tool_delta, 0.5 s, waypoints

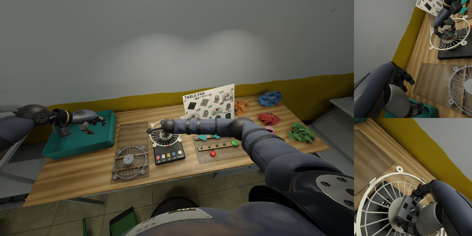R -78 661 426, -1 100 -1, -28 0 96, 46, tips 16 17 124, 24 78 126, 6 78 125, -10 43 56, -22 42 51. L -392 481 331, -7 100 5, -58 0 -82, 26, tips 15 -19 124, 15 -76 125, 6 -44 74, -10 -40 66, -21 -39 60. Camera 786, 0 77 64, 100 0 0

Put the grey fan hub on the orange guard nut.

R500499506500500500485t501532491i499482496m500483495r500500500l501500500 L500500500500500500501t500500500i500500500m500500500r500500500l500500500
